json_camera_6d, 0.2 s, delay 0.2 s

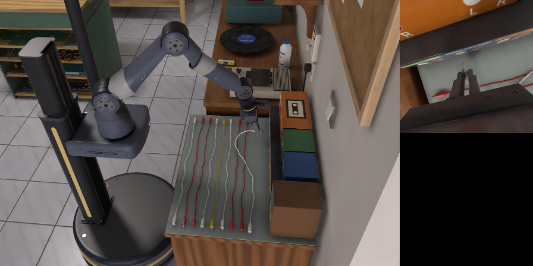R 244 -15 1621, 34 71 61, -11 68 -73, 12. Base. Camera 1154, -5 -73 -68
{"arm": {"position": [0.244, -0.015, 1.621], "rotation": [0.934, -0.180, -0.310, -0.110, 0.678, -0.727], "gripper": 0.012}, "base": [0.000, 0.000, 0.000]}

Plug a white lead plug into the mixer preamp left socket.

{"arm": {"position": [0.251, -0.008, 1.627], "rotation": [0.930, -0.176, -0.323, -0.125, 0.676, -0.726], "gripper": 0.000}, "base": [0.000, 0.000, 0.000]}
